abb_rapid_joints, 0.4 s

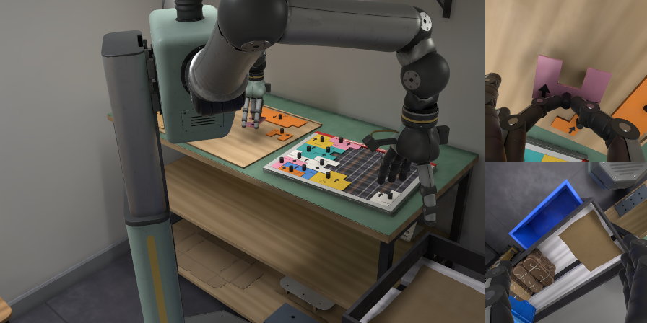R joints 3 126 -6 114 -71 32 27, 382 -499 339, 0 0 -100, 0 100 0, 126, tips 0 -75 145, 23 74 147, 0 74 147, -23 74 147. L joints 74 97 -95 118 -71 -7 -11, 309 498 88, -1 -1 -100, 52 86 -2, 7, tips 0 13 144, 23 -81 144, 0 -11 146, -23 -77 145. Torso joints 801. Base. Camera -60 -1249 873, 15 86 -48, 98 -20 -5
T_ROB_R: MoveAbsJ [2.6,126.2,-5.6,114.4,-71.2,31.6,27.0], vmax, fine, tool0;
T_ROB_R: g_MoveTo 126.1;
T_ROB_R: Set_thumb [0.0,-75.3,145.1];
T_ROB_R: Set_index [23.0,73.7,146.7];
T_ROB_R: Set_middle [0.0,73.7,146.7];
T_ROB_R: Set_ring [-23.0,73.7,146.7];
T_ROB_L: MoveAbsJ [74.0,96.8,-95.1,118.1,-70.7,-7.1,-11.3], vmax, fine, tool0;
T_ROB_L: g_MoveTo 7.1;
T_ROB_L: Set_thumb [0.0,13.4,143.5];
T_ROB_L: Set_index [23.0,-81.2,144.1];
T_ROB_L: Set_middle [0.0,-11.4,145.6];
T_ROB_L: Set_ring [-23.0,-77.4,145.4];
Set_torso [800.7];
Set_base [0.0,0.0,0.0];

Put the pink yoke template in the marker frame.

T_ROB_R: MoveAbsJ [2.7,126.0,-5.9,114.5,-71.1,31.3,27.1], vmax, fine, tool0;
T_ROB_R: Set_index [23.0,73.6,146.8];
T_ROB_R: Set_middle [0.0,73.6,146.8];
T_ROB_R: Set_ring [-23.0,73.6,146.8];
T_ROB_L: MoveAbsJ [80.5,79.5,-99.7,122.6,-75.1,-10.7,-11.7], vmax, fine, tool0;
T_ROB_L: g_MoveTo 0.0;
T_ROB_L: Set_thumb [0.0,-7.0,133.8];
T_ROB_L: Set_index [23.0,-80.9,144.2];
T_ROB_L: Set_middle [0.0,19.6,127.6];
T_ROB_L: Set_ring [-23.0,-77.3,145.5];
Set_torso [803.0];
Set_base [0.1,-0.1,0.0];
